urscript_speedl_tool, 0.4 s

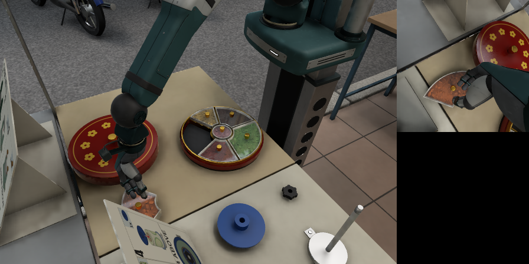R -147 626 412, 36 79 -49, -60 60 52, 27, tips 15 25 124, 24 67 125, 6 67 125. Base. Camera 701, 0 70 71, 100 -1 0

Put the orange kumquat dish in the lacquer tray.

speedl(in_tool([0.010, 0.003, 0.010, -0.14, -0.47, -1.38]), a=5)
rq_move(202)
set_thumb([0.000, 0.004, 0.000])
set_index([0.000, -0.005, -0.002])
set_middle([0.000, -0.004, -0.002])
set_base([0.000, 0.000, 0.000])
